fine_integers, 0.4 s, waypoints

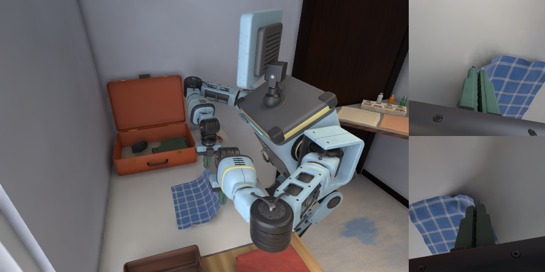R 368 -121 93, 10 0 -99, -99 1 -10, 2. L 369 120 93, 10 0 -100, 100 0 10, 2. Base. Camera 583 745 773, -20 -84 -50, -97 26 -3
36782,-12094,9285,-21557,21849,-1118,228,36897,12045,9291,21741,21683,1066,223,0,0,0

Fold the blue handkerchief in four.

41639,-11782,9512,-22190,22497,262,534,41787,12250,9547,22384,22325,-251,501,-5,0,0
